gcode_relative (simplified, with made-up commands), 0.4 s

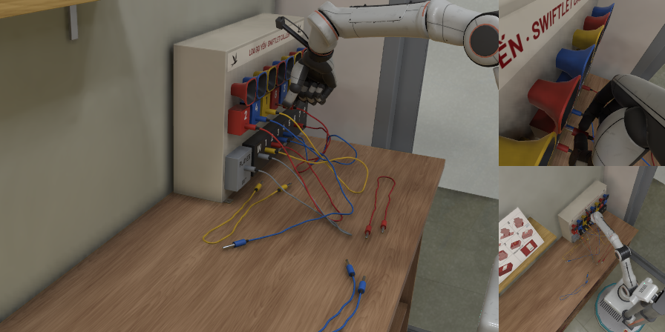R 768 -297 189, 35 18 -92, 5 -98 -17, 0, tips 24 52 155, 26 79 157, 9 64 89, -14 61 79, -31 60 72. Base. Camera 173 1243 684, 39 -84 -37, -90 -43 4

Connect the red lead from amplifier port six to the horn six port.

G91 G1 X8.1 Y0.0 Z-0.5 A0.0 B-4.0 C0.8 S0.5
